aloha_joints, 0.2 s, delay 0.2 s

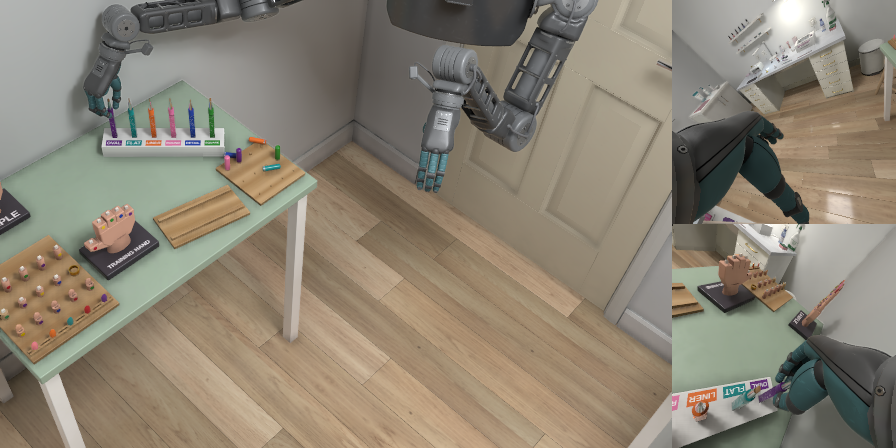R joints -21 46 53 73 56 -69 -24, 287 -797 890, -10 4 -99, 90 -43 -10, 15, tips 15 32 125, 24 62 126, 6 62 125, -10 40 66. L joints 25 -9 -37 120 -16 -115 29, 459 -2 1068, 0 0 -100, -100 0 0, 96, tips 15 12 123, 21 -106 124, 4 -106 125, -13 -107 122. Torso joints 397. Base. Camera 1718 -43 2301, -65 -7 -76, -19 98 7
[0.443, -0.161, -0.641, 2.088, -0.274, -2.003, 0.499, 1.00, 0.015, 0.012, 0.123, 0.021, -0.106, 0.124, 0.004, -0.106, 0.125, -0.013, -0.107, 0.122, -0.360, 0.811, 0.923, 1.281, 0.980, -1.201, -0.417, 0.16, 0.015, 0.032, 0.125, 0.024, 0.062, 0.126, 0.006, 0.062, 0.125, -0.010, 0.040, 0.066, 0.397, 0.000, 0.000, 0.000]

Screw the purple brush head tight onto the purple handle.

[0.443, -0.161, -0.641, 2.088, -0.274, -2.004, 0.498, 1.00, 0.015, 0.012, 0.123, 0.021, -0.106, 0.124, 0.004, -0.106, 0.125, -0.013, -0.107, 0.122, -0.359, 0.805, 0.922, 1.288, 0.961, -1.197, -0.384, 0.00, 0.016, 0.040, 0.124, 0.024, 0.056, 0.126, 0.007, 0.057, 0.125, -0.010, 0.040, 0.065, 0.397, 0.000, 0.000, 0.000]
